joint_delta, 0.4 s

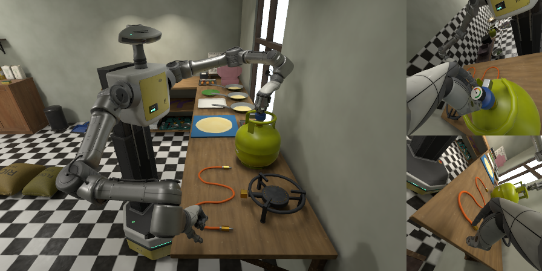R joints 23 62 -14 88 105 -82 -105, 597 -447 89, 38 13 -91, -32 95 0, 17, tips 15 27 134, 16 74 136, 7 47 80, -11 44 71. L joints 91 54 -74 77 137 -84 -75, 661 171 329, 0 -2 -100, 45 89 -2, 27, tips 15 -28 134, 25 -75 136, 6 -68 134, -11 -47 60. Torso joints 716. Base. Camera 816 -849 732, -38 79 -49, 90 43 -3

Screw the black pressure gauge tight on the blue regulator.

R500500500499500500499499t500500500i499500500m500500500r500500500 L500498500498500499501485t502481495i499512497m501505497r500500500 B500500500
